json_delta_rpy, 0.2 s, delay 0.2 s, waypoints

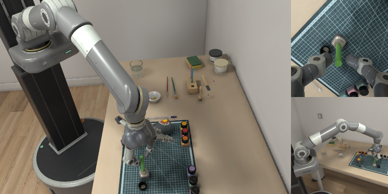R 778 -23 122, 0 0 -100, -1 100 0, 23, tips 0 -24 176, 30 125 157, 0 22 178, -30 125 157. Camera 1246 -362 893, -59 49 -65, 70 71 -9

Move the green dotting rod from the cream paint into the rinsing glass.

{"arm": {"position": {"x": -0.7, "y": 0.0, "z": 0.6}, "rotation": {"roll": -0.1, "pitch": -0.2, "yaw": -0.5}, "grip": 0.04, "thumb": {"thumb_x": 0.0, "thumb_y": 8.6, "thumb_z": 0.0}, "index": {"index_x": 0.0, "index_y": -0.1, "index_z": 0.1}, "middle": {"middle_x": 0.0, "middle_y": -8.7, "middle_z": 0.0}, "ring": {"ring_x": 0.0, "ring_y": -0.1, "ring_z": 0.1}}}
